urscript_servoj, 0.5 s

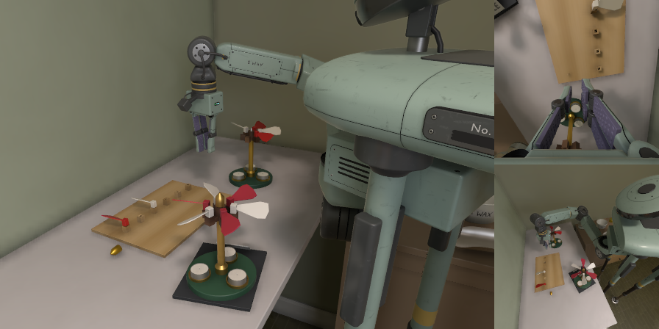R joints 54 117 -73 99 -61 102 -50, 680 13 1020, 0 -2 -100, 98 20 0, 16. Torso joints 589. Base. Camera -108 551 1362, 70 -60 -39, -65 -76 1
servoj([0.9482, 2.0378, -1.2701, 1.7258, -1.0681, 1.7766, -0.8744])
rq_move(220)
set_torso([0.589])
set_base([0.000, 0.000, 0.0000])

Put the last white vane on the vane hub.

servoj([0.6714, 2.0131, -1.3789, 1.6810, -1.0891, 1.7340, 0.2370])
